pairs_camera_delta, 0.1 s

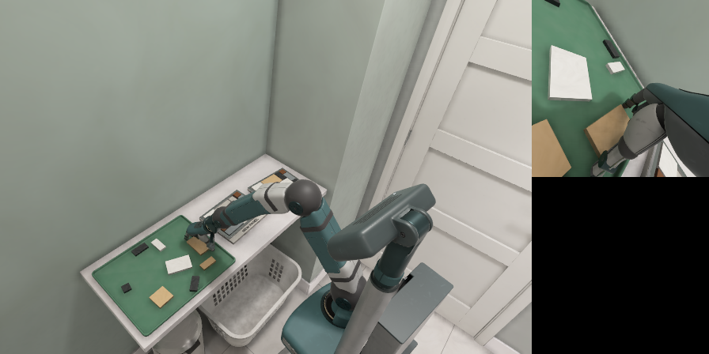R -259 257 1345, -3 69 72, -92 -30 26, 71, tips 15 -12 123, 15 105 124, 6 44 74. Base. Camera 1109, 7 -75 -65

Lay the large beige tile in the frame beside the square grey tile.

position x=+0 y=-1 z=+0 rotation rx=-0.1 ry=-0.1 rz=+0.0 grip=-24 thumb thumb_x=+0 thumb_y=+10 thumb_z=+1 index index_x=+0 index_y=-11 index_z=+1 middle middle_x=+0 middle_y=+0 middle_z=+0 | base forward=+0 left=+0 turn_left=+0.0
